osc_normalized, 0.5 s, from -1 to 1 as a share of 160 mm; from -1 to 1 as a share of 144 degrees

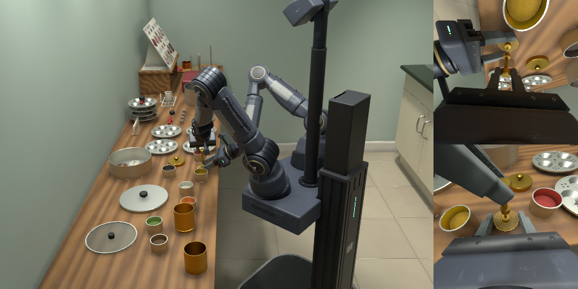R 439 121 17, 69 52 -50, 60 -80 0, 56. L 440 126 95, 44 -39 -81, 66 76 -1, 24. Base. Camera -790 1336 949, 62 -66 -43, -74 -67 -3

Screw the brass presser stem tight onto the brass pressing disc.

[0.000, 0.000, 0.000, 0.000, 0.000, 0.000, 0.18, -0.015, 0.009, -0.032, 0.001, -0.001, -0.003, 0.79, 0.000, 0.000, 0.000]
